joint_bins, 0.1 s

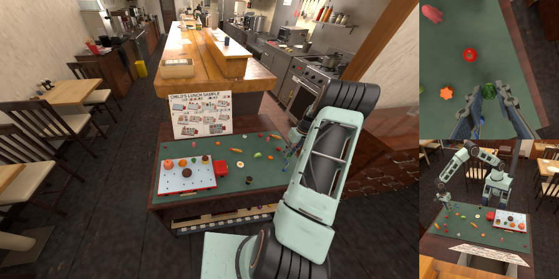R joints 24 51 -5 79 5 50 -38, 555 -278 62, 0 0 -100, 11 -99 0, 26. Torso joints 368. Base. Camera 1 141 706, 70 6 -71, 8 -100 0

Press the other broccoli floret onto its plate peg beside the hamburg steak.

123 120 128 137 127 128 130 1 128 128 128 128
